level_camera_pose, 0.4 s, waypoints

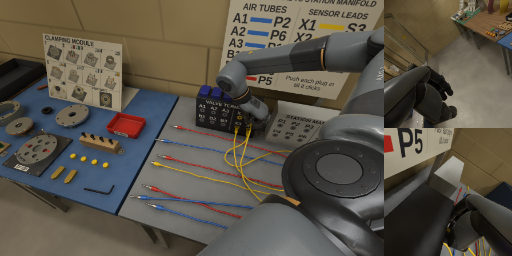R 224 501 478, 3 99 10, 94 1 -35, 7, tips 16 34 123, 24 58 125, 6 56 124, -14 43 56. L -542 102 -218, -1 100 0, 99 1 -14, 22, tips 16 -28 124, 25 -66 124, 6 -66 124, -13 -40 66. Base. Head -35 48. Camera 612, 0 74 67, 100 0 0
R556625370503599510594501465007t500500500i500500500m500500500r500500500 L365525196499600500599501486022t500500500i500500500m500500500r500500500 B500500500 E500500

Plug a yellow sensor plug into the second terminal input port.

R556625369503599511594501465000t503520493i499488496m500490495 L364525196499600500599501486022r500500499
